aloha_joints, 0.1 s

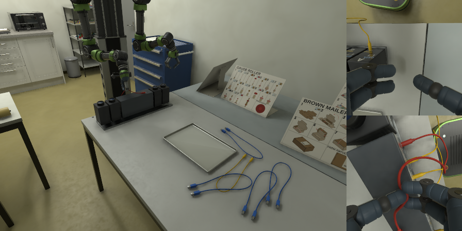R joints -22 -3 104 -20 -66 -149, 486 -91 894, 0 0 -100, -99 11 0, 0, tips 0 -6 129, 12 5 131, -12 4 131. L joints 17 -13 126 -31 -100 -110, 367 342 961, 8 -14 -99, -6 99 -14, 22, tips 0 20 130, 12 -19 131, -12 -19 130. Torso joints 727. Base. Camera 1759 -466 1479, -74 44 -51, 50 87 3
[0.291, -0.223, 2.192, -0.535, -1.740, -1.923, 0.17, 0.000, 0.020, 0.130, 0.012, -0.019, 0.131, -0.012, -0.019, 0.130, -0.387, -0.052, 1.809, -0.341, -1.145, -2.600, 0.00, 0.000, -0.006, 0.129, 0.012, 0.005, 0.131, -0.012, 0.004, 0.131, 0.727, 0.000, 0.000, 0.000]

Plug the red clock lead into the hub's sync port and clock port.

[0.291, -0.223, 2.192, -0.535, -1.740, -1.923, 0.17, 0.000, 0.020, 0.130, 0.012, -0.019, 0.131, -0.012, -0.018, 0.131, -0.353, -0.059, 1.761, -0.329, -1.075, -2.620, 0.00, 0.000, 0.003, 0.124, 0.012, -0.002, 0.127, -0.012, -0.003, 0.127, 0.727, 0.000, 0.000, 0.000]
